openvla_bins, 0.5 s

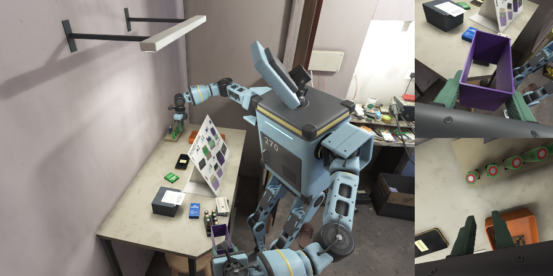R -178 -67 1679, 0 84 54, 32 -51 80, 26. L 58 406 895, -16 -5 99, 98 -10 16, 59. Base. Camera 973, -1 -84 -55

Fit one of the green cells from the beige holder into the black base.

85 125 135 128 137 133 60 128 128 128 128 128 128 116 128 128 128
